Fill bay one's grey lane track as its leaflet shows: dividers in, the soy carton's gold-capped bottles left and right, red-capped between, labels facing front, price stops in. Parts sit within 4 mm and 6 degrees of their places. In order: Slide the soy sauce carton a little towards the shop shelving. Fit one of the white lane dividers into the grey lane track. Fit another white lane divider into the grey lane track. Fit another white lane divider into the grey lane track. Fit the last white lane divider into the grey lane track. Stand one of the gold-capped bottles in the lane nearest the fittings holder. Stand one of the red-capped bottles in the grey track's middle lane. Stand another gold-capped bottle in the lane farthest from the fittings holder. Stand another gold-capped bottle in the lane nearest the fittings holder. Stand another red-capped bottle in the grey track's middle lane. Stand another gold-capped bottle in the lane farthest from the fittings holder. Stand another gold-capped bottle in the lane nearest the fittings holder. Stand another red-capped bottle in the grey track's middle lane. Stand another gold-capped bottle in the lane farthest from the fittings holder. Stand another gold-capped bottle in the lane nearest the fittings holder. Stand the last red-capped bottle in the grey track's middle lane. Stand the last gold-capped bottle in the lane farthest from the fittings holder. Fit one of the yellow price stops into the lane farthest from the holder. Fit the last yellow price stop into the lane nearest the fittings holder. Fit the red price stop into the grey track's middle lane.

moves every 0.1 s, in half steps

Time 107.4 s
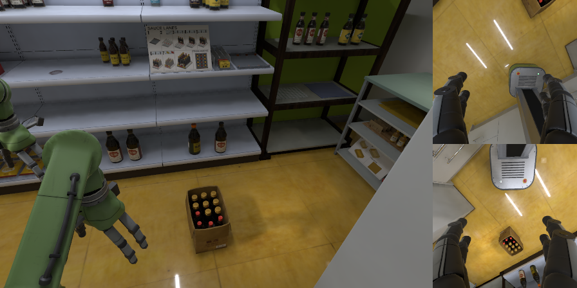C536 R446619325500600500408500538126t518426647i518574647m482574647r482426647e450579251 L364619381500600500592500461126t518574647i518426647m482426647r482574647e359580308

R500500498t500501500i500499500m500499500r500501500 L500498498
Rt500502499i500496500m500496500r500504500
Rt500517505i500481505m500481505r500519505
Rt500534507i500478505m500478505r500522505
Rt500534506i500478504m500478504r500522504
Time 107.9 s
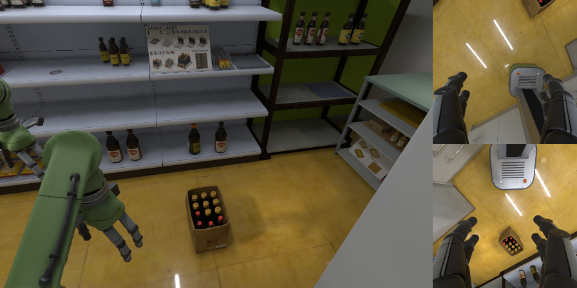C536 R446619325500600500408500538089t518450653i518556651m482556651r482444651e450579251 L364619381500600500592500461126t518574647i518426647m482426647r482574647e359580308

Rt500529502i500478502m500478502r500522502
Rt500519498i500478500m500478500r500522500
Rt500514497i500478499m500478499r500522499
Rt500511496i500480498m500480498r500520498
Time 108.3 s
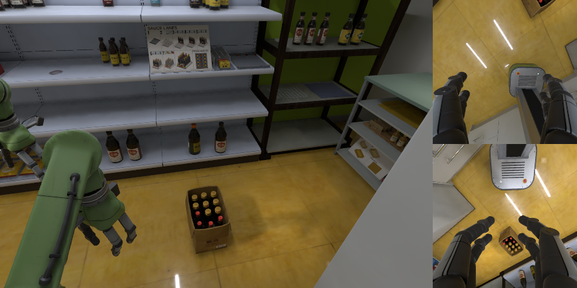C536 R446619325500600500408500538038t518476651i518530651m482530651r482470651e450579251 L364619381500600500592500461126t518574647i518426647m482426647r482574647e359580308

Rt500511495i500484497m500484497r500516497
Ri500489496m500489496r500511496
Ri500493496m500493496r500507496
hold
hold
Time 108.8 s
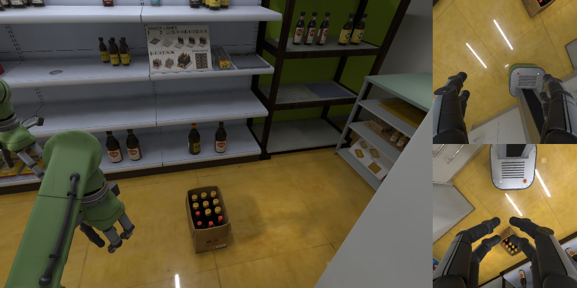C536 R446619325500600500408500538014t518486647i518515646m482515646r482485646e450579251 L364619381500600500592500461126t518574647i518426647m482426647r482574647e359580308

hold
hold
R500498498
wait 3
R504500507502496498500
R508502521503490493500
R512504540503480487500
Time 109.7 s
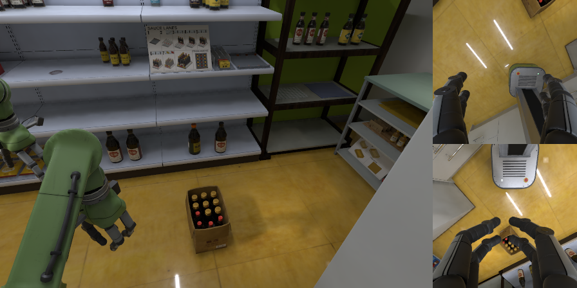C536 R446619326501600500407501537014t518486647i518515646m482515646r482485646e450579253 L364619381500600500592500461126t518574647i518426647m482426647r482574647e359580308

R516504558504472481500
R520504567506470478500
R520502569506468478500
R518498570505468476500
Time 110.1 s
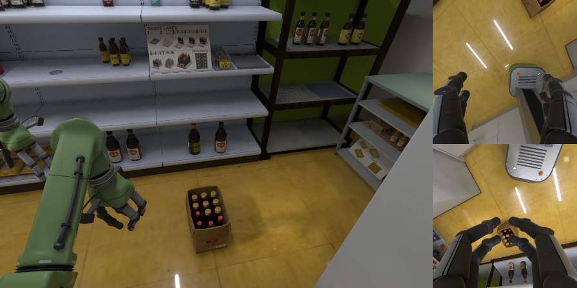C536 R451620341516599505402515515014t518486647i518515646m482515646r482485646e449579264 L364619381500600500592500461126t518574647i518426647m482426647r482574647e359580308

R517494570505468476500
R514490569505468476500
R512486567505470476500
R511482561505472476500
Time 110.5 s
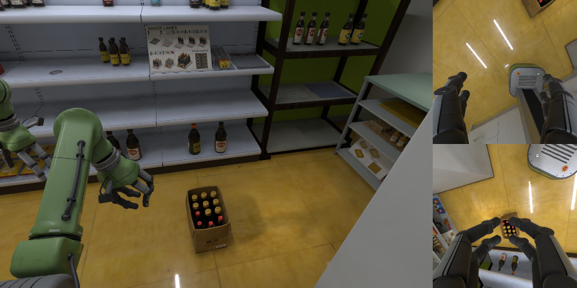C536 R455619356531594513405532493014t518486647i518515646m482515646r482485646e447579275 L364619381500600500592500461126t518574647i518426647m482426647r482574647e359580308

R507478556504472479500
R505470554501472477500
R503464556501472475500
R502456557501470475500
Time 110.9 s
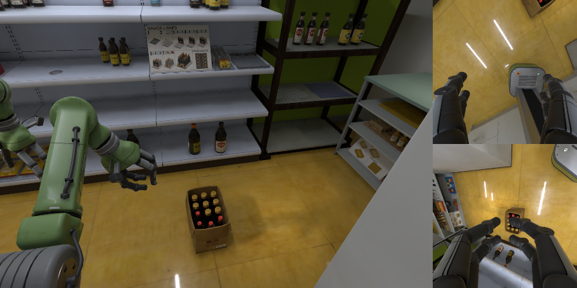C536 R457613369543588520415547475014t518486647i518515646m482515646r482485646e445577283 L364619381500600500592500461126t518574647i518426647m482426647r482574647e359580308

R499450553499470474500
R498444549499470474500
R496438548497470474500e486470530 Le500502500
R495430544497470474500
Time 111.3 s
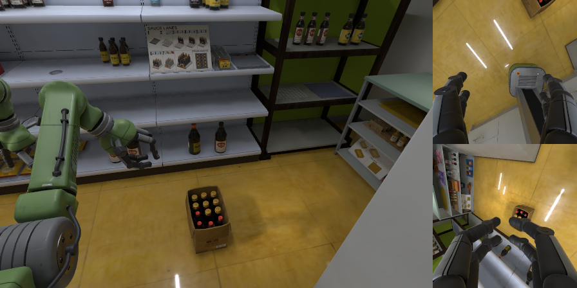C536 R456601381553580529433561456014t518486647i518515646m482515646r482485646e442572291 L364619381500600500592500461126t518574647i518426647m482426647r482574647e359580308

R494424538495472475500
R493420534495472475500
R492414530493472475500
R493410526493472475500e486476523
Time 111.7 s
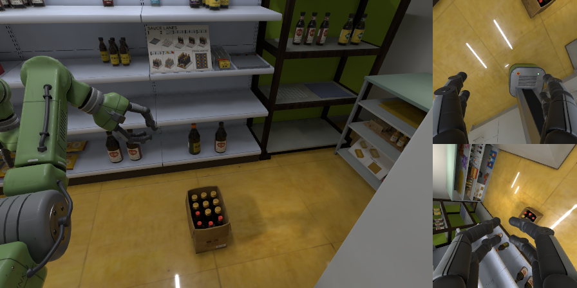C536 R455586388560571537454568443014t518486647i518515646m482515646r482485646e439565296 L364619381500600500592500461126t518574647i518426647m482426647r482574647e359580308

R496406521493472475500e488480523
R497402515491472475500e490482520
R498400511491472475500
R501400506490472473500e490476512
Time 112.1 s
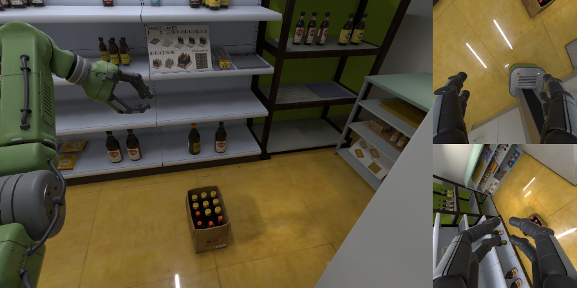C536 R454566393563563545479570431014t518486647i518515646m482515646r482485646e436560300 L364619381500600500592500461126t518574647i518426647m482426647r482574647e359580308

R506398501490472473500e493480514
R509398494488472474500e493490518 Le500500502
R514398489488474474500
R519398484490474473500
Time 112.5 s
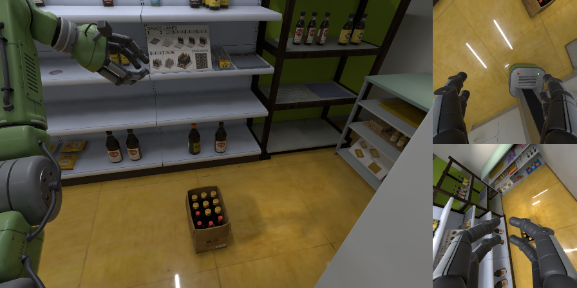C536 R455544394565555553508565424014t518486647i518515646m482515646r482485646e435556303 L364619381500600500592500461126t518574647i518426647m482426647r482574647e359581308

R522398479490474473500
R527404474488474474500
R531410471489476476500
R531424471491480477500 L502500498
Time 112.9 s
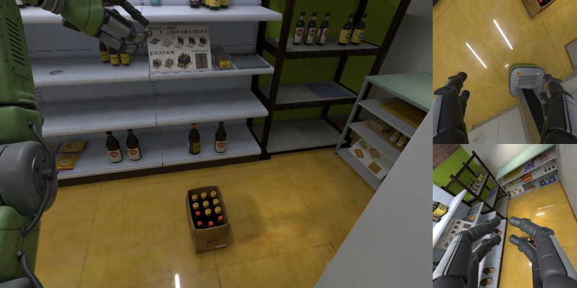C536 R461520390563546562537553424014t518486647i518515646m482515646r482485646e437549302 L364619381500600500592500461126t518574647i518426647m482426647r482574647e359580308

R527436474492484481500
R529438472492482481500
R536430466492480479500
R546422458489478476500
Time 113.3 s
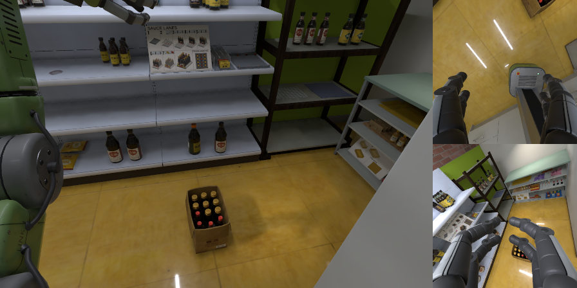C536 R467506384560541568554541427014t518486647i518515646m482515646r482485646e439547304 L364619381500600500592500461126t518574647i518426647m482426647r482574647e359581308

R552418455488478474500
R550424455489478476500
R543436461490482480500
R531454471493488485500
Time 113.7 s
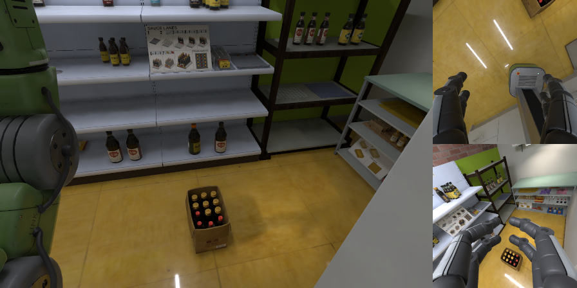C536 R477490376556537574571525434014t518486647i518515646m482515646r482485646e444541308 L364619381500600500592500461126t518574647i518426647m482426647r482574647e359581308

R519472482496492491500
R508486490
R501494494
hold
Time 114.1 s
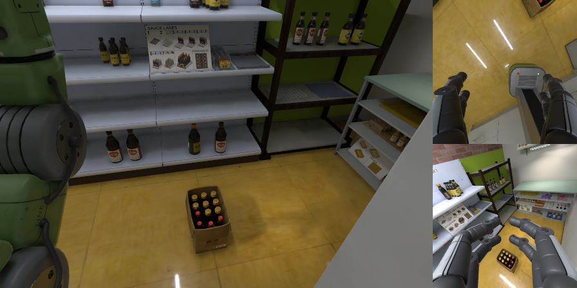C536 R480487374555537575574521436014t518486647i518515646m482515646r482485646e446539309 L364619381500600500592500461126t518574647i518426647m482426647r482574647e359581308

R499500496500500500500
hold
R502506498e501508506 L500504498e500506500
R502516498e501518506 L500516498e500516500
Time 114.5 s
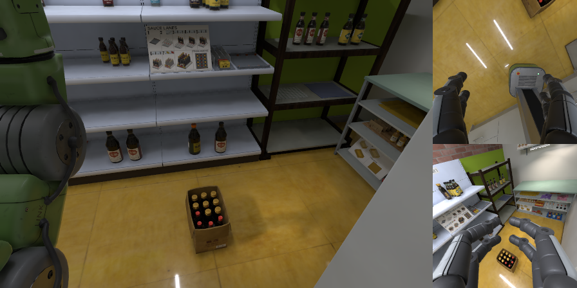C536 R480487374555537575574520436014t518486647i518515646m482515646r482485646e446539309 L364619381500600500592500461126t518574647i518426647m482426647r482574647e359581308

R501526496e501528504 L502528498e500530500
R499538496e500538502 L502538498e500540500
R500548498e500548500 L500546498e500548500
R500556498e500556498 L500554498e500554500
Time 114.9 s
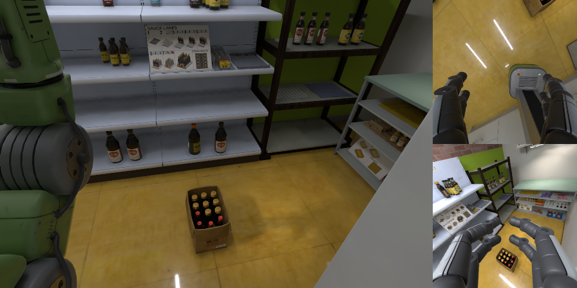C536 R480495374555537575574520436014t518486647i518515646m482515646r482485646e446547310 L364628381500600500592500461126t518574647i518426647m482426647r482574647e359589308

R501552496e500554498 L500554498e500552500
R501546496e500546500 L500546498e500546500
R501542496e500542502 L502540498e500544500
R499544496e500546500 L502542498e500546500
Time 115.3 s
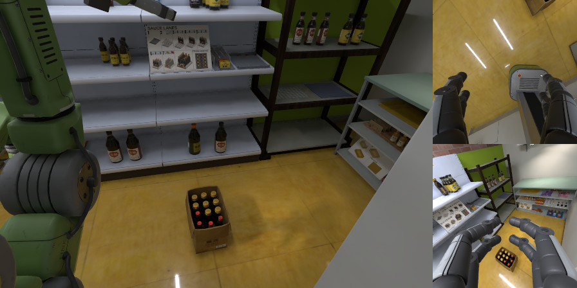C536 R480506374555537575574520436014t518486647i518515646m482515646r482485646e446558309 L364638381500600500592500461126t518574647i518426647m482426647r482574647e359600308

R500544498e500546500 L500544498e500546500
R500544498e500544502 L500544498e500544500
R501542496e500542502 L500542498e500542500
R501540496e500542500 L502540498e500542500
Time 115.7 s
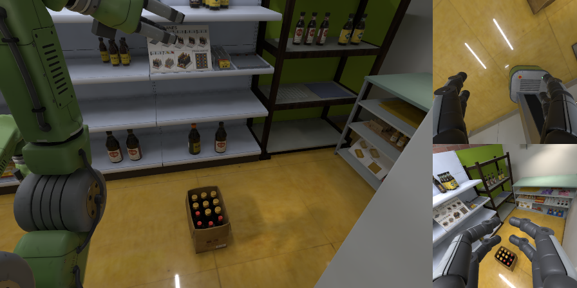C536 R480516374555537575574520436014t518486647i518515646m482515646r482485646e446568309 L364648381500600500592500461126t518574647i518426647m482426647r482574647e359609308

R502540498e500542500 L500540498e500542500
R500542498e500542500 L500540498e500542502
R499540496e500540502 L500540498e500542502
R499538496e500540502 L502538498e500542502
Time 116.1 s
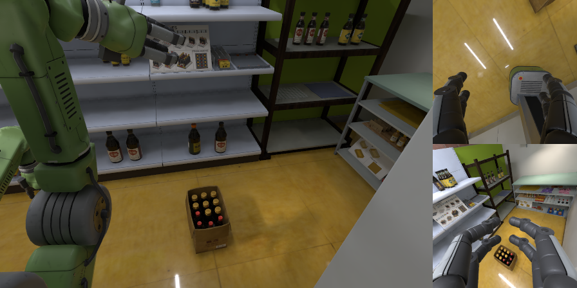C536 R480525374555537575574520436014t518486647i518515646m482515646r482485646e446577309 L364657381500600500592500461126t518574647i518426647m482426647r482574647e359618308

R502536498e500538502 L502536498e500540502
R502532498e500532502 L500530498e500534502
R501520496e499522504 L500520498e498526502
R499508496e500510502 Le500512502
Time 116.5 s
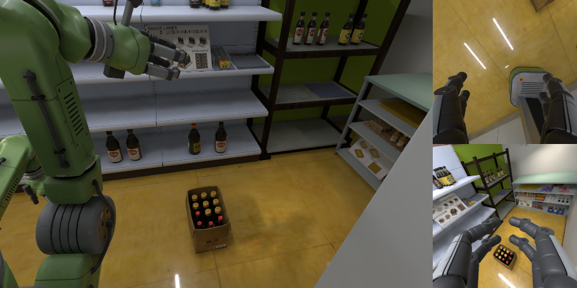C536 R480531374555537575574520436014t518486647i518515646m482515646r482485646e446583310 L364663381500600500592500461126t518574647i518426647m482426647r482574647e359625308

Re500504500 Le498504502
hold
hold
hold
R502504498e500506502 L500506498e500504502
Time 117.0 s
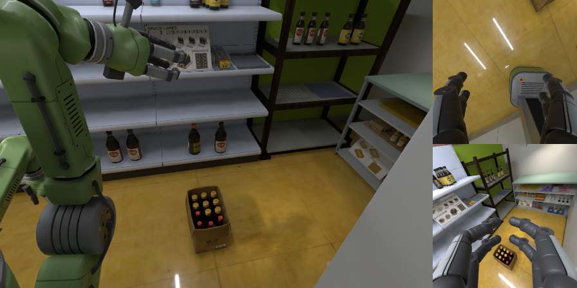C536 R480532374555537575574520436014t518486647i518515646m482515646r482485646e446584310 L364664381500600500592500461126t518574647i518426647m482426647r482574647e359626308

R502518498e500518500 L500518498e500516500
R499530496e500532498 L500530498e500528500
R499536496e500536498 L502534498e500534500
R500530498e500532502 L502528498e500532502
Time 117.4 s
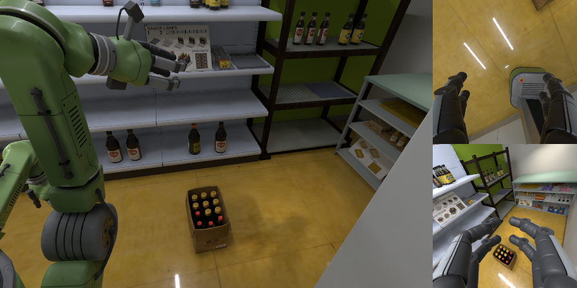C536 R480537374555537575574520436014t518486647i518515646m482515646r482485646e446589310 L364670381500600500592500461126t518574647i518426647m482426647r482574647e359631308

R502516498e501518504 L500514500e498520502
Re500504502 L500504500
hold
hold
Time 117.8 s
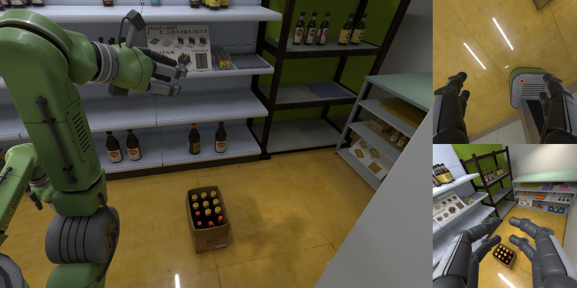C536 R480539374555537575574520436014t518486647i518515646m482515646r482485646e446591310 L364672381500600500592500461126t518574647i518426647m482426647r482574647e359633308

hold
hold
R500506498e500508500 L500504498e500506500
R500512498e500516500 L500512498e500514500
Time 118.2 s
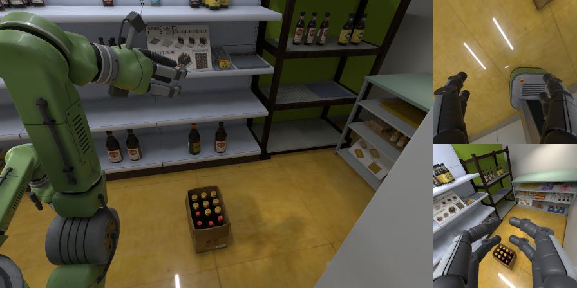C536 R480540374555537575574520436014t518486647i518515646m482515646r482485646e446592310 L364672381500600500592500461126t518574647i518426647m482426647r482574647e359634308

R499514496e500516502 L500514498e500516500
Re500508500
Re500504500 Le500502500
R502500498
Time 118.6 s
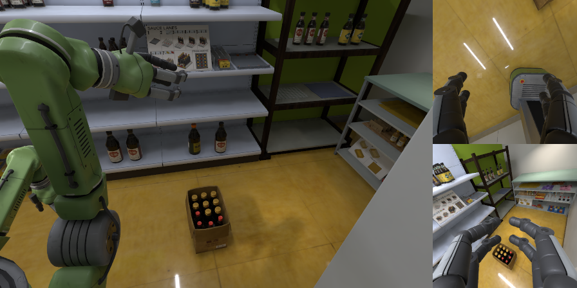C536 R480542374555537575574520436014t518486647i518515646m482515646r482485646e446594310 L364674381500600500592500461126t518574647i518426647m482426647r482574647e359636308

R502500498
hold
L502500500
L503498505
L507496515
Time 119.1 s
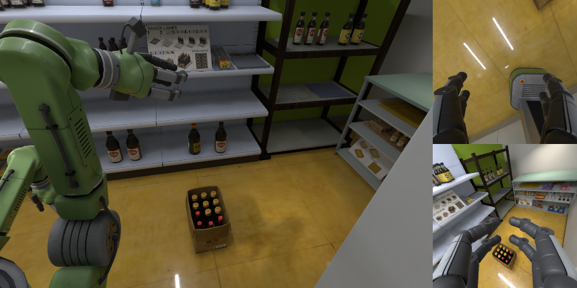C536 R480542374555537575574520436014t518486647i518515646m482515646r482485646e446594310 L364674381500600500592500461126t518574647i518426647m482426647r482574647e359636309

Re500500502 L515492532e505484532
L520488547
L527484562
L531484569
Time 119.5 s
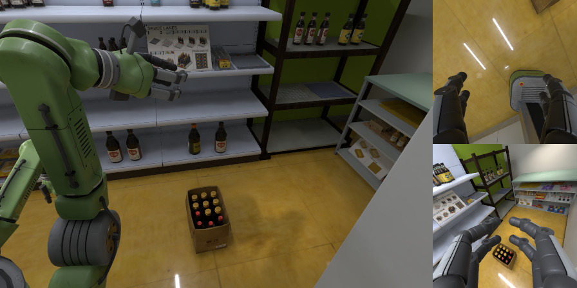C536 R480542374555537575574521436014t518486647i518515646m482515646r482485646e446594310 L369672391500600499592500461126t518574647i518426647m482426647r482574647e360632318

L527482564
L523484550
L515490534
L508492519
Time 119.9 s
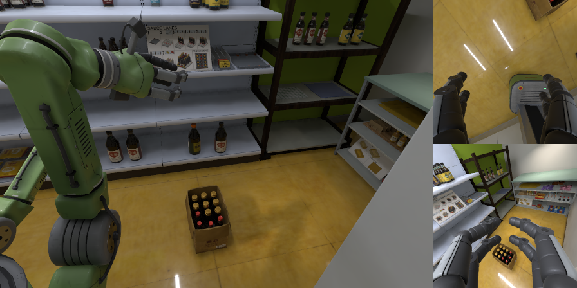C536 R480542374555537575574520436014t518486647i518515646m482515646r482485646e446594310 L373669403500600499592500461126t518574647i518426647m482426647r482574647e362628330

L504496507
hold
hold
hold
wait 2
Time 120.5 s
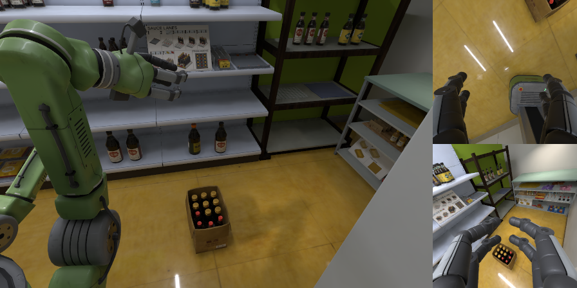C536 R480542374555537575574520436014t518486647i518515646m482515646r482485646e446594310 L374669404500600500592500461126t518574647i518426647m482426647r482574647e363628331

L501498496
hold
hold
L500498498
R499502496 L500500498
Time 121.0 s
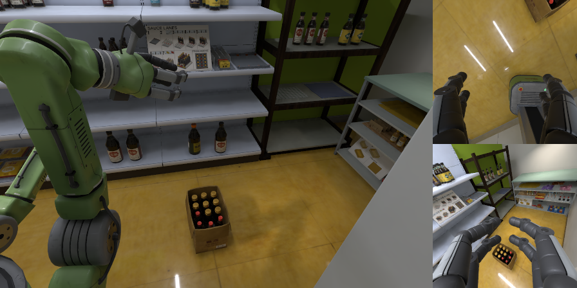C536 R480542374555537575574520436014t518486647i518515646m482515646r482485646e446594310 L374669404500600500592500461126t518574647i518426647m482426647r482574647e363628330

R499510496 L500510498
R502520498 L500520498
hold
hold
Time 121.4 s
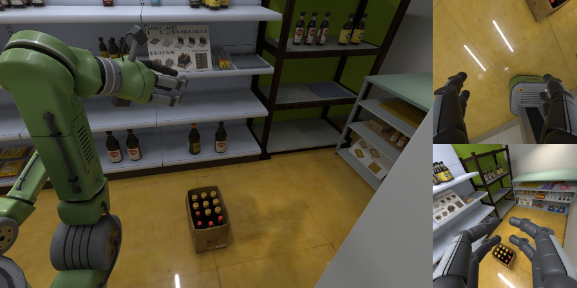C536 R480545374555537575574520436014t518486647i518515646m482515646r482485646e446597309 L374672404500600500592500461126t518574647i518426647m482426647r482574647e363630330

R499498496
hold
hold
L502498498
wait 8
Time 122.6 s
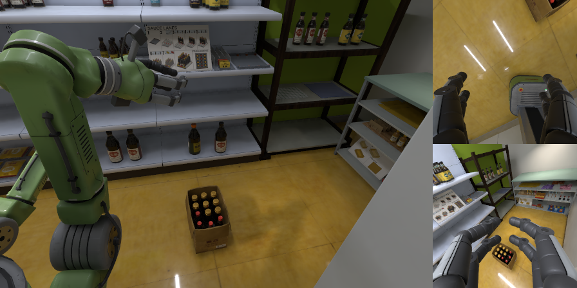C536 R480545374555537575574520436014t518486647i518515646m482515646r482485646e446597309 L374672404500600500592500461126t518574647i518426647m482426647r482574647e363630330

R501502496 L500500498
R501510496e500510502 L500508498e500510502
R500520498e500522502 L500520498e500522502
R500530498e500532502 L502532498e500534502
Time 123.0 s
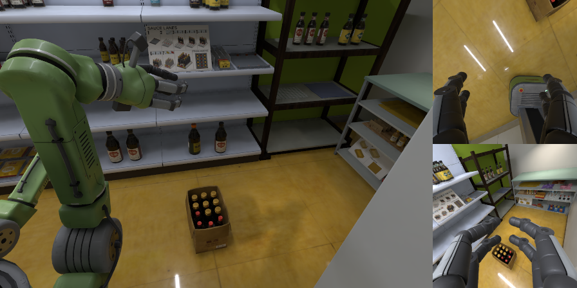C536 R480548374555537575574520436014t518486647i518515646m482515646r482485646e446599309 L374675404500600500592500461126t518574647i518426647m482426647r482574647e363632330

R500540498e500540500 L502540498e500540502
R502550498e502550498 L500550498e500546500
R501552496e502552498 L500552498e500548500
R501548496e500550500 L500548498e500548502
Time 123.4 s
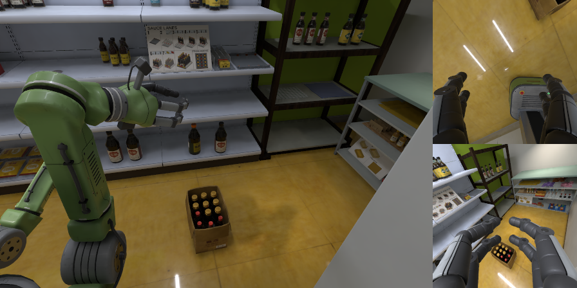C536 R480559374555537575574521436014t518486647i518515646m482515646r482485646e446609309 L374686404500600500592500461126t518574647i518426647m482426647r482574647e363642330

R500546498e500548502 L500546498e500548502
R500544498e500546502 L500544498e500548502
R502544498e500544502 L500542498e500546502
R501542496e500544502 L502542498e500544502
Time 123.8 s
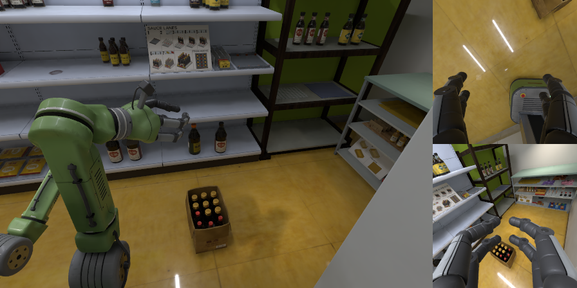C536 R480569374555537575574520436014t518486647i518515646m482515646r482485646e446619309 L374696404500600500592500461126t518574647i518426647m482426647r482574647e363652330

R501542496e500544502 L502542498e500544502
R500546498e500546500 L500546498e500546502
R500546498e500546500 L500544500e500544502
R500542498e500542502 L500540498e500542502
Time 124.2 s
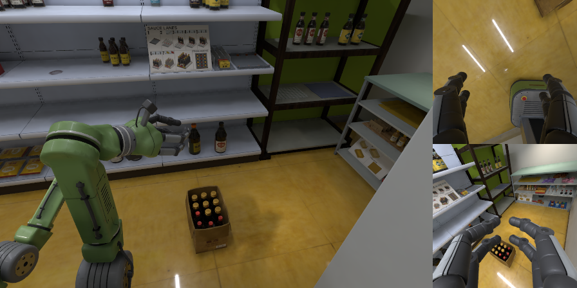C536 R480578374555537575574520436014t518486647i518515646m482515646r482485646e446629309 L374706404500600500592500461126t518574647i518426647m482426647r482574647e363662330

R501540496e500542502 L500540498e500542502
R501542496e500542500 L500542498e500544502
R500542498e500544500 L500542498e500544502
R500540498e500542502 L502540500e500542502
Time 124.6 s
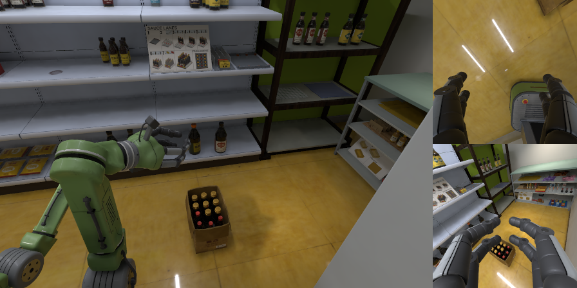C536 R480586374555537575574520436014t518486647i518515646m482515646r482485646e446638309 L374714404500600500592500461126t518574647i518426647m482426647r482574647e363671330

R500540498e500540502 L502538498e500542502
R502532498e500534502 L500532498e500538502
R502522498e501524504 L500522498e499530504
R501510496e500512502 Le499516504
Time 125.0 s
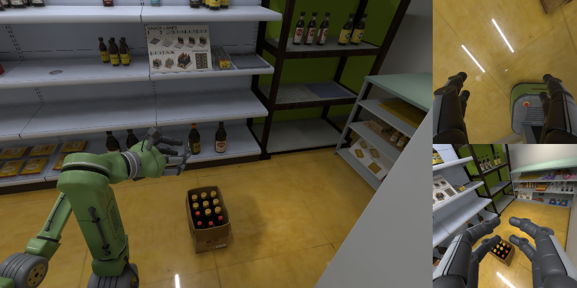C536 R480593374555537575574520436014t518486647i518515646m482515646r482485646e446645309 L374721403500600500592500461126t518574647i518426647m482426647r482574647e363679330

hold
hold
R500500498
hold
L500500500
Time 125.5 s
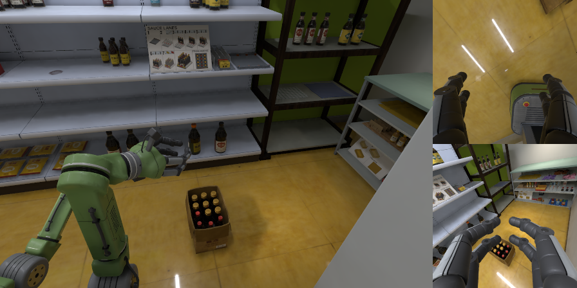C536 R480594374555537575574520436014t518486647i518515646m482515646r482485646e446646309 L374721403500600500592500461126t518574647i518426647m482426647r482574647e363679330

B502502497
B506505489
B512510479
L500502500 B518516469
